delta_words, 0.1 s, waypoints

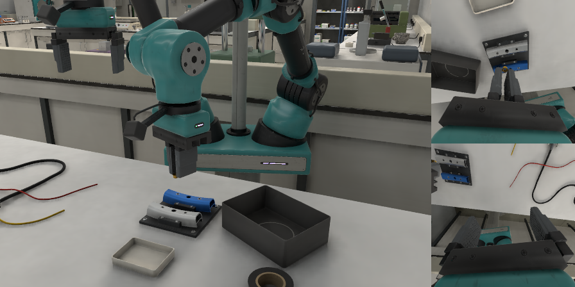R -236 115 736, 0 100 0, -100 0 9, 94. L -58 272 616, 1 100 0, -68 0 73, 9. Camera 380, 0 35 94, 100 0 0

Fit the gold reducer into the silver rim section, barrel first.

R right 0 L left 4 away 2 tipaway 0 close 2
